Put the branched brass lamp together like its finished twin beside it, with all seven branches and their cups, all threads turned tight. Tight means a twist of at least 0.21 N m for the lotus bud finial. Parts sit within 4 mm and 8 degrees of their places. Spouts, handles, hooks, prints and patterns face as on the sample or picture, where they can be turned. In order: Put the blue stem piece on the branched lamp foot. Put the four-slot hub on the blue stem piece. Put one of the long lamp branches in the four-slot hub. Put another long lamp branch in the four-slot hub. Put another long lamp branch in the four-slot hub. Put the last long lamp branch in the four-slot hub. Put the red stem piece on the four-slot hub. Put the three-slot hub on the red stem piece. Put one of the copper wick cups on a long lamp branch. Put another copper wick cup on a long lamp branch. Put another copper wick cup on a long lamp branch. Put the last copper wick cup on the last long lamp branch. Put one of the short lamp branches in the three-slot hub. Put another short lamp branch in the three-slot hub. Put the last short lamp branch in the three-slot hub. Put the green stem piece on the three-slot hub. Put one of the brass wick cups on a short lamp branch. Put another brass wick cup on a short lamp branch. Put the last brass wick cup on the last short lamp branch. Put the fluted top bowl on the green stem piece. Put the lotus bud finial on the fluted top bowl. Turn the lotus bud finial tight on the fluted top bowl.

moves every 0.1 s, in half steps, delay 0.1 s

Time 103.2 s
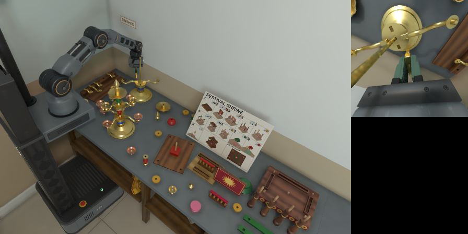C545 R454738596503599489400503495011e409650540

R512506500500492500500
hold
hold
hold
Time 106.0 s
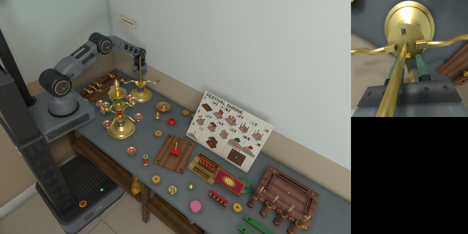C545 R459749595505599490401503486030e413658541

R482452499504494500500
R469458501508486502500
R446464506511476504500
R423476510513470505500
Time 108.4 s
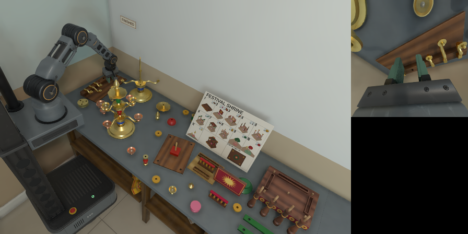C545 R405752586491599512423500436030e384643527

B477499500
hold
hold
hold
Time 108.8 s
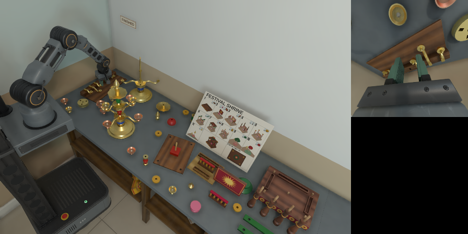C545 R398752578491599512423501436030e376643519

hold
hold
hold
hold
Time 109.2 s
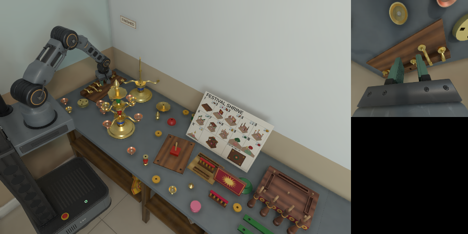C545 R398752579491599512423500436030e376643520

hold
hold
hold
R482502504502492501500 B500500500
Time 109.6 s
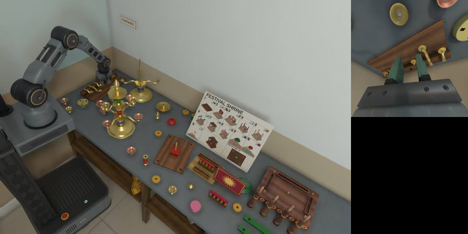C545 R398752579491599512423500436030e376643520

R459506507504484505500
R435510514508474507500
R421514518510470510500
R416518519509468512500
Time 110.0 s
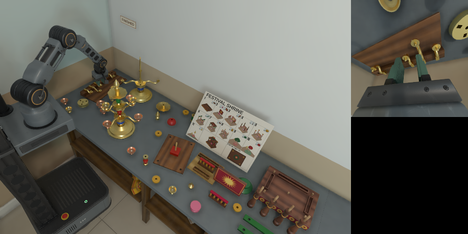C545 R388754581485598514432501426030e374643521

R420520520508470511500
R438518516507476508500
R459512512504484505500
R481506505503492504500
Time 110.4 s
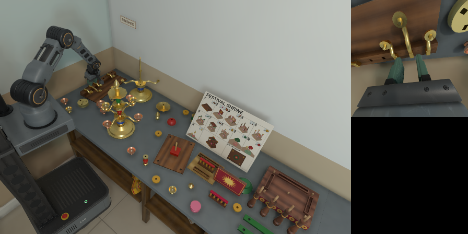C545 R374757584476596515447500415030e369645524

R494502503
hold
hold
hold
R498514499
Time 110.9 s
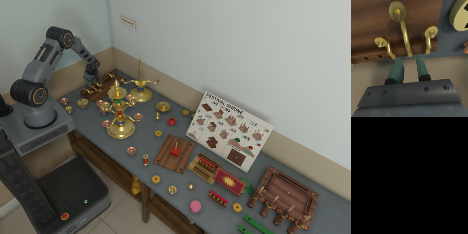C545 R372758585474595515450501413030e368646525

R498530499500498500500
R498540499
R500540500
R500534500
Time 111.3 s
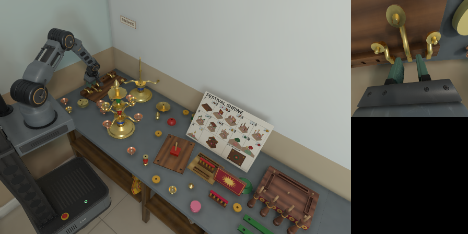C545 R371763585474595515451500413030e368650527

R500524500
R500512500
hold
hold
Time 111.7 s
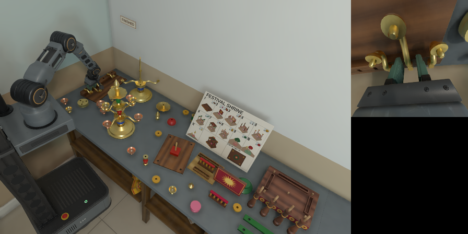C545 R371769585474595515451500413030e369654529

R500500500500500500470
hold
hold
hold
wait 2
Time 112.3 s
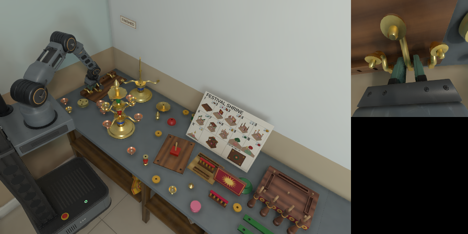C545 R371769585474595515451500413016e369654529

hold
hold
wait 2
R500480500500500500504
R500460500
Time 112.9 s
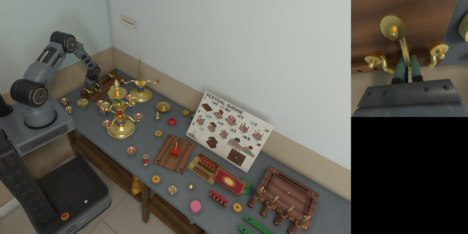C545 R371769585474595515451500413011e369654529

R500446500
R502446497
R516452493498504499500
R531460481498510499500
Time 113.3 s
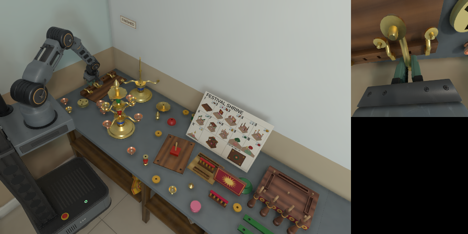C545 R372759584474595515451501413011e368647526

R554464468498516499500
R575462457499520497500
R586464452497524496500
R591466452497526496500
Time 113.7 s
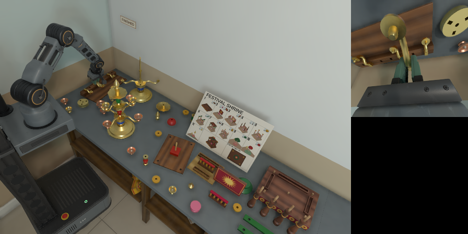C545 R382751578477596517442500419011e372639519

R593470456497528498500
R598472461498528499500
R603478468500530500500
R603482475500530500500
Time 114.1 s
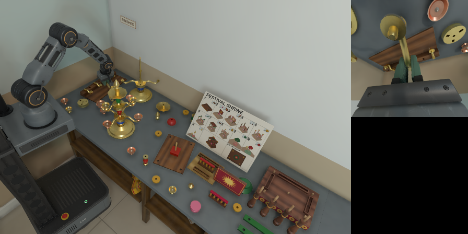C545 R402744569482596520427500432011e380635511

R605484485500530500500
R607484493500530500500
R609486501501530498500
R610488509501530498500
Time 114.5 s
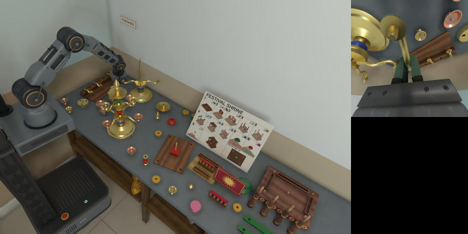C545 R428740566487596524412500452011e389637507

R607490518498530499500
R604492524498530499500
R599496528501530498500
R586498530503526499500
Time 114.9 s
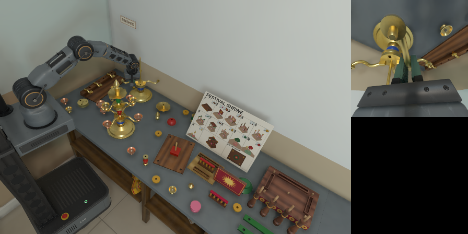C545 R450738570493596526404500473011e398648507

R565502527503520499500
R541502521501514498500
R519502511
R507500504500502500500
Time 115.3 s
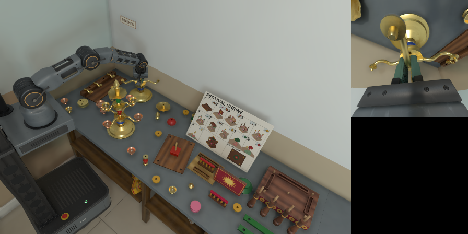C545 R462739574496596527401500485011e403662509

hold
hold
hold
R496508500500502500500
R492518498500504500500
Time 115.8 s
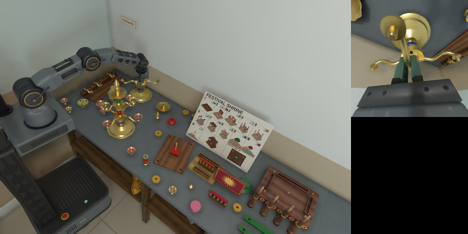C545 R463739575497596528401500486011e404663509

R494522499
R498518499
R500514500
R500510500
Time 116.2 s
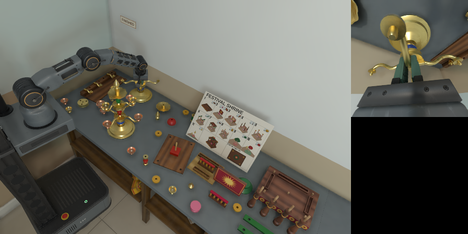C545 R462742575497596528401500488011e404664509

hold
R501504498
hold
hold
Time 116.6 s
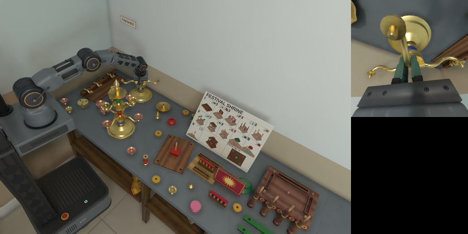C545 R462744575497596528401500488011e404665510

R501510498
R501518498
R499520497
R501516498500500500519
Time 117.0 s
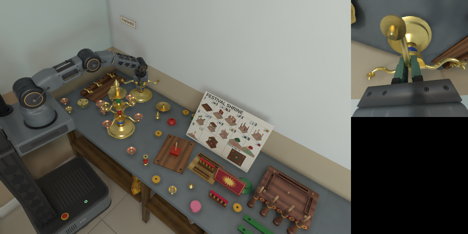C545 R462746575497596528401500488011e404666510

R501510498
hold
R500500500
hold
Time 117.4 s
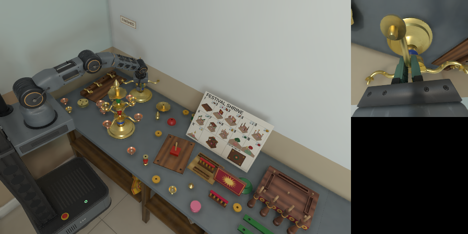C545 R462748575497596528401500488011e405668510

hold
hold
hold
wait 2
R500480496
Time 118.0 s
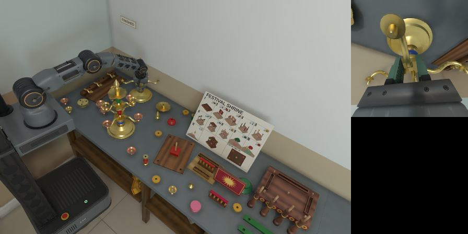C545 R462748575497596528401500488030e405668510

R501460489
R504446477494496499500
R510446462487492499500
R521446438479488497500
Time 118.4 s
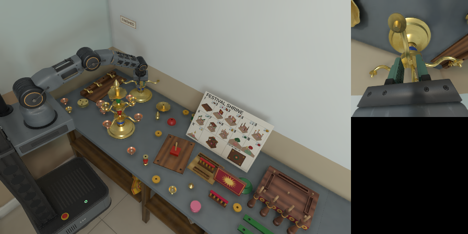C545 R462742572497596526401500487030e404662508

R531450416473486494500
R536456403471486495500
R538462400471486495500
R539466398472486493500
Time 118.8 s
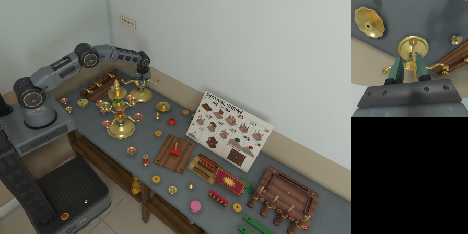C545 R468731556499600509402501478030e405655504

R537466397473486492511
R535468396473486492500
R535470396474484493500
R536472394477484492500
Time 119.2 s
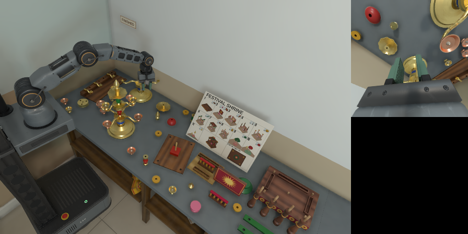C545 R475725538504600492405501469030e406649497

R534474393478484490500
R530478393478484490500
R527482394478482490500
R526490393479482488500
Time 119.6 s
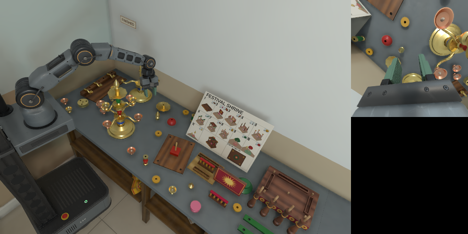C545 R484718512513596475410501457041e406642489

R525498390477482487500
R520506390477482487500
R515516391478484486500
R511524394479484484500
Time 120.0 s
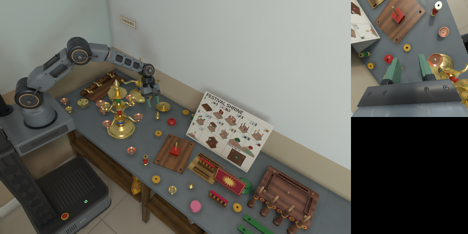C545 R489717492524590464416501446041e405637481

R507534396478484483500
R504542399478484483500
R499550403478486483500
R494554408480486482500
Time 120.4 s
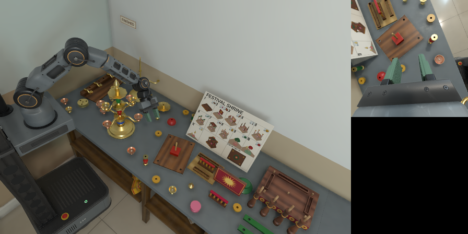C545 R491724467541578453424501435041e405635474

R492560413482486483500
R487566417482486483500
R484570422485486482500
R481568432488486484500
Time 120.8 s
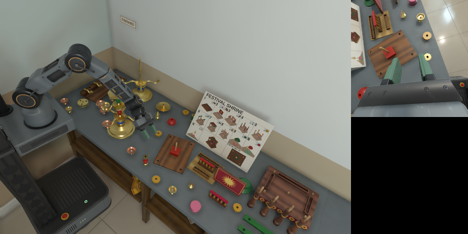C545 R490737448555565448431500428041e410639467

R481564444489488487500
R484550459491492491500
R490532474495494493500
R493514487
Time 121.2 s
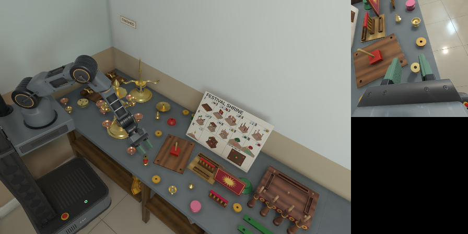C545 R486750435565556448437501422041e415647461

R497506496
hold
hold
hold
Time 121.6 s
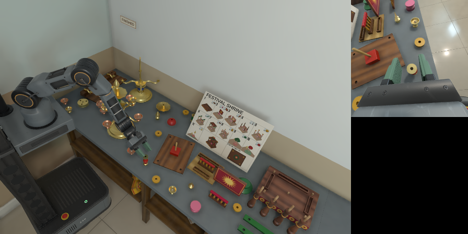C545 R485752433567554448438501422041e416649459

R500520500
R502540501499500502500
R502552501
R500550500
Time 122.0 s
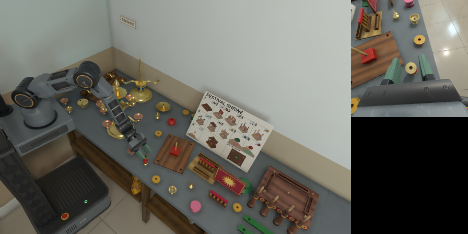C545 R486758433566554448438501422041e418652459

R498544499
R500534500
R500518500
hold
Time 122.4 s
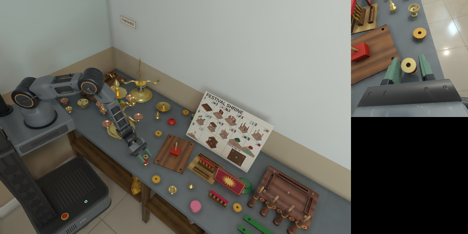C545 R486766433566554448438501422041e421660459

R500500500
R500500500500500500460
hold
R500500500
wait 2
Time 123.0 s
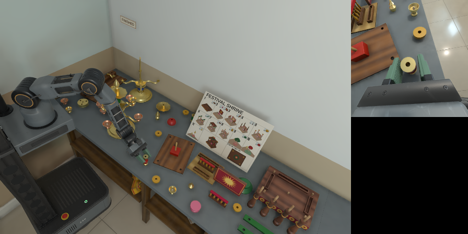C545 R486766433566554448438501422033e421661459

hold
hold
hold
R501478503500498500506
R502454505
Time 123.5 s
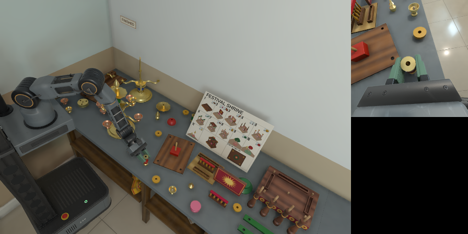C545 R486766433566554448438501422027e421661459

R504428521503494504500
R507414536505490507500
R508406551508488511500
R509406558509486512500
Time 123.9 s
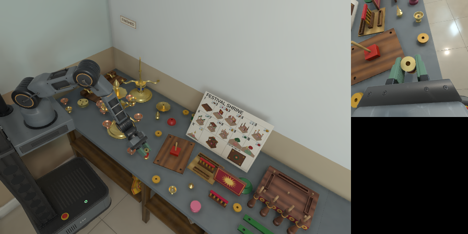C545 R486753438567557452442500419027e416649461

R508408564510484515500
R509410567508484514500
R507412570508482514500
R504414575508482514500
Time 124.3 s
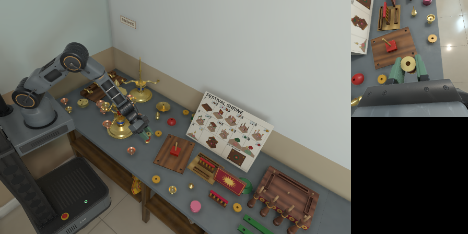C545 R488734451565566463451500413027e405633465

R502418579507480513500
R500422582504480509500
R495428587502480508500
R490434591503480506500
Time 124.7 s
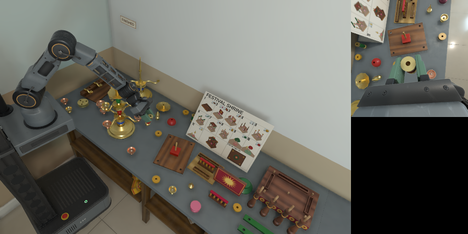C545 R488717467563573475463500407027e394623468

R487440596502478505500
R484446599501478503500
R478452600500480500500
R473458602501480498500
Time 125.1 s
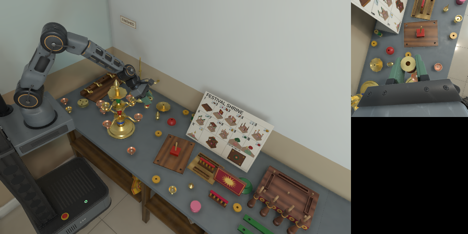C545 R485704487563576486478500402027e386618473

R472464603499480497500
R469468604499480497500
R466472602500480496500
R463474603501482494500
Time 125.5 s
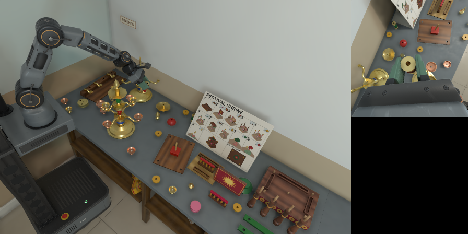C545 R478696509566575495492500400027e380616478

R461478602500482491500
R459480603500482491500
R457482602500482491500
R456482604500482491500
